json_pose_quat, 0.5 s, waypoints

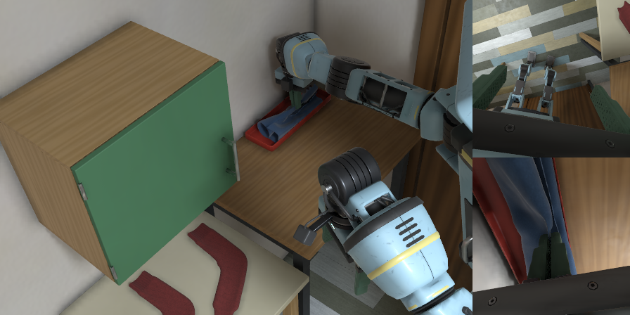R 166 -846 73, -4 7 -100, -49 87 8, 2. L 430 -31 414, -1 0 -100, 0 -100 0, 110. Base. Camera 747 514 1266, -19 -70 -69, -94 34 -8
{"right": {"position": [0.166, -0.846, 0.073], "rotation": [0.009, 0.252, -0.967, -0.037], "gripper": 0.002}, "left": {"position": [0.430, -0.031, 0.414], "rotation": [0.000, 1.000, 0.000, -0.003], "gripper": 0.110}, "base": [0.000, 0.000, 0.000]}

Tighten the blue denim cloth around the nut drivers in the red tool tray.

{"right": {"position": [0.162, -0.842, 0.065], "rotation": [-0.009, 0.252, -0.966, 0.060], "gripper": 0.001}, "left": {"position": [0.431, -0.031, 0.414]}}
